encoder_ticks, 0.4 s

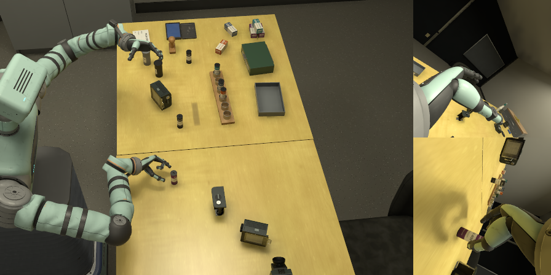R joints 83 33 -88 110 28 -90 57, 547 12 787, 76 -35 -56, 42 91 1, 32, tips 12 9 105, 13 70 106, 5 37 63. L joints 32 68 13 117 123 -38 82, 512 233 1161, 4 -99 16, -100 -3 3, 81, tips 13 10 103, 18 -89 104, 3 -89 105. Torso joints 151. Camera 565 -933 2258, 8 59 -80, 99 -11 2
2988,2421,1047,3301,2365,1019,2695,32,12,9,105,13,70,106,5,37,63,2409,2826,2200,3382,3445,1618,2985,81,13,10,103,18,-89,104,3,-89,105,151

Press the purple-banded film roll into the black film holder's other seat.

2984,2433,1028,3242,2314,1113,2677,32,12,9,105,13,70,106,5,37,62,2408,2826,2200,3382,3446,1618,2985,81,13,10,103,18,-89,104,3,-89,105,151
